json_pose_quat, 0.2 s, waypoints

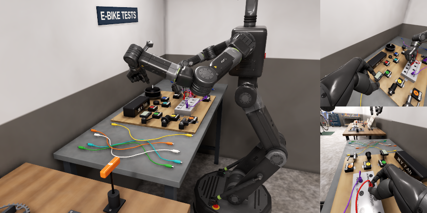R 351 25 929, -46 27 -84, 50 86 0, 2, tips 15 34 125, 16 56 126, 7 45 62, -10 43 56, -22 42 51. L 439 400 1112, -29 -49 -82, -87 50 1, 10, tips 15 -29 125, 15 -64 126, 6 -44 74, -10 -40 66, -21 -39 60. Base. Camera -69 1474 1421, 35 -87 -35, -93 -36 -2
{"right": {"position": [0.351, 0.025, 0.929], "rotation": [0.270, -0.250, -0.927, -0.073], "gripper": 0.002, "thumb": [0.015, 0.034, 0.125], "index": [0.016, 0.056, 0.126], "middle": [0.007, 0.045, 0.062], "ring": [-0.010, 0.043, 0.056], "little": [-0.022, 0.042, 0.051]}, "left": {"position": [0.439, 0.400, 1.112], "rotation": [0.260, 0.478, -0.826, 0.147], "gripper": 0.010, "thumb": [0.015, -0.029, 0.125], "index": [0.015, -0.064, 0.126], "middle": [0.006, -0.044, 0.074], "ring": [-0.010, -0.040, 0.066], "little": [-0.021, -0.039, 0.060]}, "base": [0.000, 0.000, 0.000]}

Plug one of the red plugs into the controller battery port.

{"right": {"position": [0.351, 0.026, 0.929], "rotation": [0.269, -0.250, -0.927, -0.073], "gripper": 0.000, "thumb": [0.018, 0.048, 0.120], "index": [0.018, 0.042, 0.120], "ring": [-0.011, 0.043, 0.055], "little": [-0.022, 0.041, 0.051]}, "left": {"rotation": [0.256, 0.478, -0.827, 0.148], "gripper": 0.009, "little": [-0.021, -0.039, 0.059]}}
